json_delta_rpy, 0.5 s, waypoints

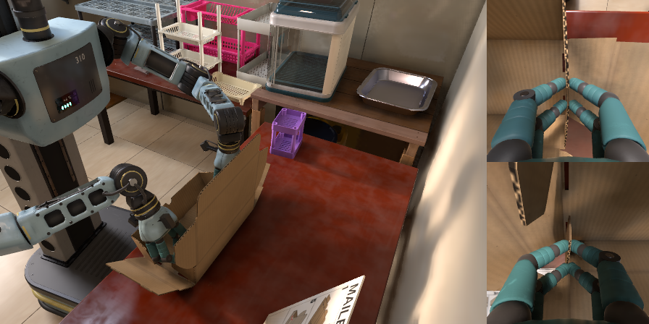R 501 -209 678, 50 -8 -86, 16 99 0, 0, tips 19 -4 129, 19 8 131, -19 5 130, -19 -4 128. L 509 84 665, 0 0 -100, 17 99 0, 1, tips 18 8 131, 19 -9 131, -19 -8 132, -19 8 132. Base. Camera 796 -640 1352, -25 75 -61, 94 34 2

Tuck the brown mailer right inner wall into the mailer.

{"right": {"position": {"x": -1.4, "y": 2.2, "z": -10.7}, "rotation": {"roll": 0.5, "pitch": 2.6, "yaw": 0.7}, "thumb": {"thumb_x": -0.6, "thumb_y": 25.7, "thumb_z": -18.2}, "index": {"index_x": 0.0, "index_y": -41.0, "index_z": -36.0}, "middle": {"middle_x": 0.0, "middle_y": -39.4, "middle_z": -36.5}, "ring": {"ring_x": 0.0, "ring_y": 39.0, "ring_z": -32.8}}, "left": {"position": {"x": 10.8, "y": -10.0, "z": -25.6}, "rotation": {"roll": 0.0, "pitch": 0.1, "yaw": 0.0}, "grip": 0.00, "thumb": {"thumb_x": 0.0, "thumb_y": -9.0, "thumb_z": -4.4}, "index": {"index_x": 0.0, "index_y": 14.4, "index_z": -6.4}, "middle": {"middle_x": 0.0, "middle_y": 16.1, "middle_z": -7.9}, "ring": {"ring_x": 0.0, "ring_y": -16.5, "ring_z": -8.8}}, "base": {"forward": -0.1, "left": 0.1, "turn_left": 0.0}}
